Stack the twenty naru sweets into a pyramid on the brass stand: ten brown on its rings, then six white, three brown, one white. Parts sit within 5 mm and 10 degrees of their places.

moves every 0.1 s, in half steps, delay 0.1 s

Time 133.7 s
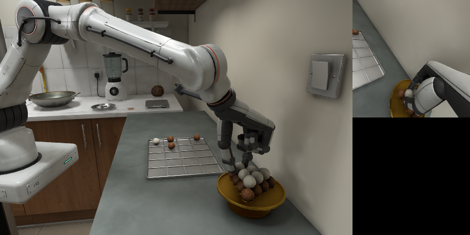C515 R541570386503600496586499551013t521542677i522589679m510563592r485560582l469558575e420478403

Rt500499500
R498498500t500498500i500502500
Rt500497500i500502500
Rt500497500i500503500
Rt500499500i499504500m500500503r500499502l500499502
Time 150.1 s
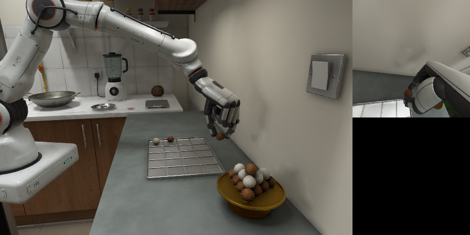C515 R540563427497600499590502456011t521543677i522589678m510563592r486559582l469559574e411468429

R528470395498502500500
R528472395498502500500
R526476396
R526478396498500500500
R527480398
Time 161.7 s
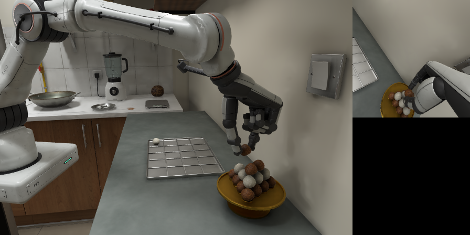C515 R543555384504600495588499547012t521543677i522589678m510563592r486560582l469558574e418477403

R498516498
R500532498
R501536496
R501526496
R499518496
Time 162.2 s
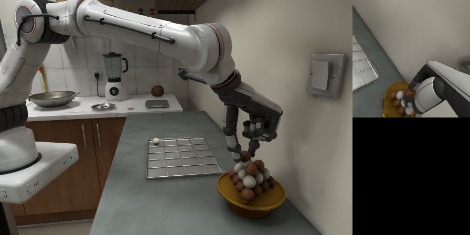C515 R544561383504600495588499547012t521543677i522589678m510563592r486560582l469558574e420478403

R500510498t501505498i500496499
R500504498t500502500i500499500
Rt500499500i500501500
Rt500499500i500501500
Rt500498500i500502500
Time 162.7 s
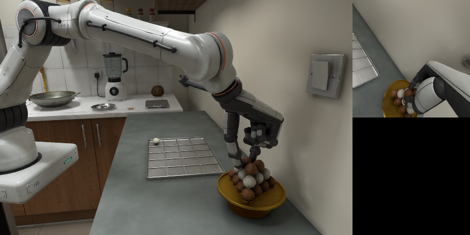C515 R544564382504600495588499547014t521542677i522590678m510563592r486560582l469558574e420479402

Rt500498500i500502500
Rt500496500i500503500
Rt500497500m500500503r500499503l500499502
R498494500t500497500i499503500m499501506r500500505l501496504
R498480500i499503500m499500506r500499505l501498507
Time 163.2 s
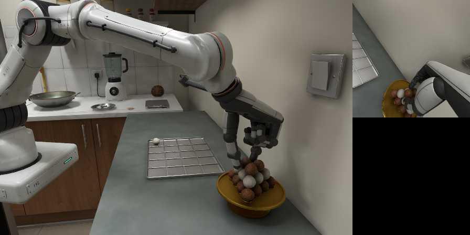C515 R544564382504600495588499547019t521538677i522594678m510563594r486559583l469558575e420479402

R491468509m499501506
R474466532500504500500m500500503r500500503l501500505
R457476558500510500500m500500503r500500503
R444492576502516500500m500500503r500500503l500500503
R438506583502518502500m500500503r500500503
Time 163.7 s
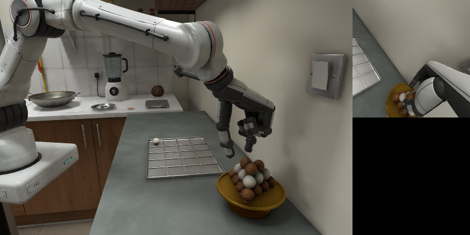C515 R538558391504600495591498542022t521536677i521597678m509563601r486559590l470555583e410469409

R437514585502520502500m500500503r500499502
R437514587502520502500r500499502l501500500
R437516585502520502500m500499502
R437516585502518502500r500499501
R435518587502518502500
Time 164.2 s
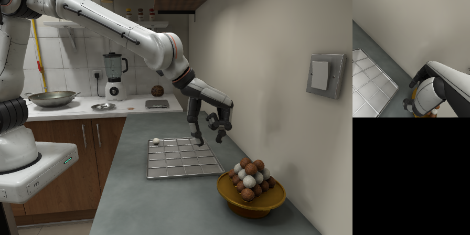C515 R522562414503600497597498524022t521536677i521597678m509562605r486558593l470555585e393458421

R439516583502518502500
R442518578502518502500
R447516572502518502500
R449516567502516502500
R452514563502516502500
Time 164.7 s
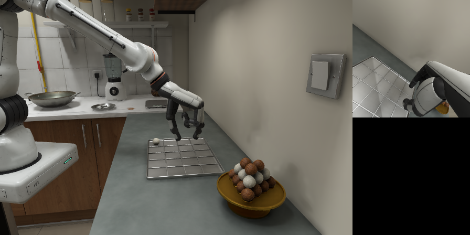C515 R506567436502600498600498507022t521536677i521597678m509562605r486557594l470555584e380454427

R454514563502516502500
R454516563502516502500
R452518565502516502500
R449518569502516502500
R442520576502518502500
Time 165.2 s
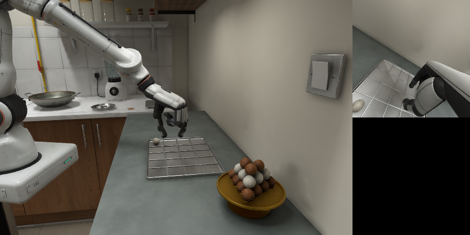C515 R494571453502600499600498493022t521536677i521597678m509562605r486557594l470555584e374453429

R438524581502520502500
R438524583502520502500
R447520574503516504500
R459516556503512504500
R472512534503508504500
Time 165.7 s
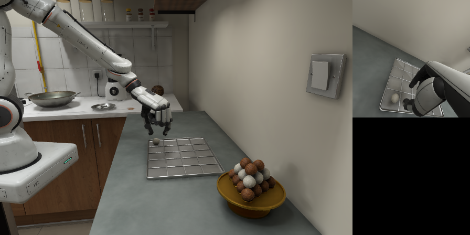C515 R479577474501600499597499476022t521536677i521597678m509562605r486557594l470555584e373453434

R483508521502506502500
R491504509
R496500503
hold
hold
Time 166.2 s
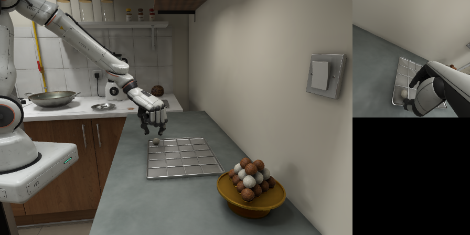C515 R476578479501600500596499472022t521536677i521597678m509562605r486557594l470555584e373453435

hold
hold
hold
R499500496
hold
hold
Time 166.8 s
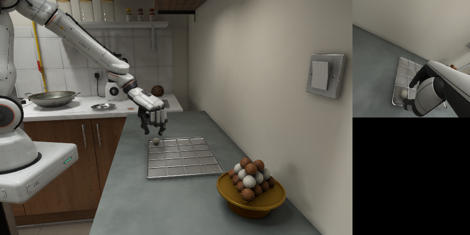C515 R476579478500600500596500473022t521536677i521597678m509562605r486557594l470555584e374453435

R500502498
R503520496
R509538495
R509540495
R505528495t500504500i500496500
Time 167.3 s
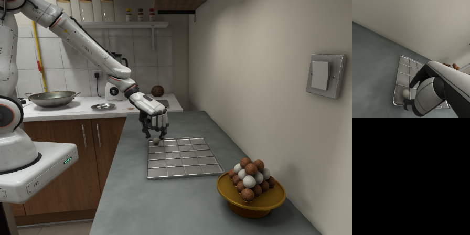C515 R477585478500600500596500473022t521536677i521597678m509562605r486557594l470555584e378454438

R501516496t500506500i500494500
R500508498t500506500i500493500
R498502498t500505500i500493500
R498500498t500505500i501493500
Rt500503499i500496499
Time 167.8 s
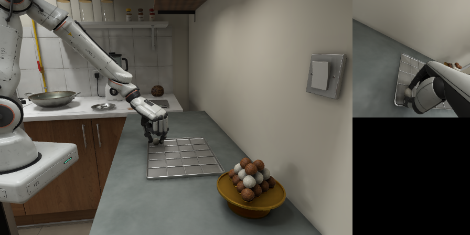C515 R478588478500600500596500473012t521543677i522590679m509562605r486557594l470555584e380455439

Rt501506498i501493498m500500496r500501497l500501497
R500498498r500500496l501500496
R499484496t501509498i501492498m500500495r500500496l501501496
R505470489m500500495r500500496l501501496
R522460465500502500500
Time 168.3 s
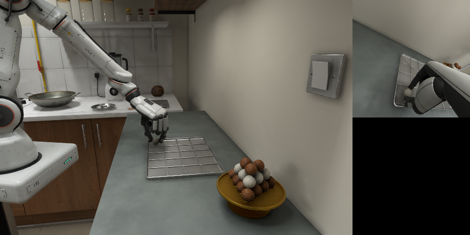C515 R478585477501600500596499473011t521543677i522589679m509562599r486557588l470557579e378454437

R538458440m500500496r500501496l500501497
R552458424500502500500t500508498m500500496r500501496l500501497
R558458418500504500500
R559460413m500501496r499501497l500501498
R559460413500504498500
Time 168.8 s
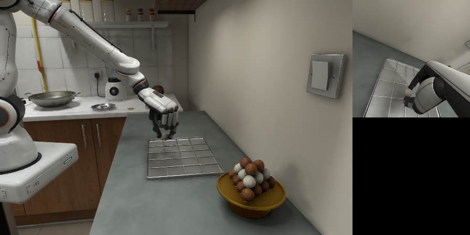C515 R492574458499600501595501470011t521543677i522589679m509563593r486558583l469558575e377454432

R559462411r500502498
R559462411498504498500
R559464411498506498500
R559466411
R559466411498504498500
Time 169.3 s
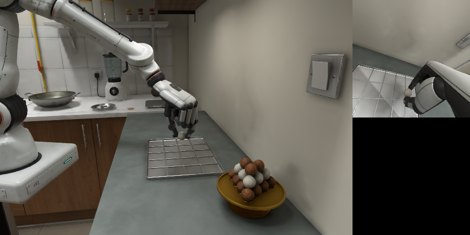C515 R508565434500600501594501467012t521543677i522589679m509563591r486560581l469559574e383455428

R559468413498504498500
R559468413500504498500
R559468411500504498500
R559470411498504498500
R559470411498504498500
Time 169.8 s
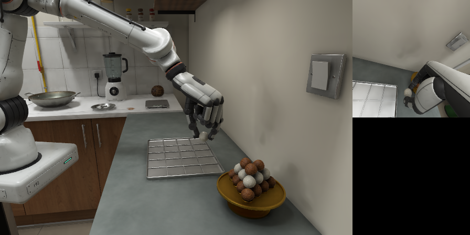C515 R525557411499600501593501464012t521543677i522589679m509563591r486560581l469559574e394458423

R559472411498504498500
R559474411498506498500
R561476411
R559480415499504496500
R547488429
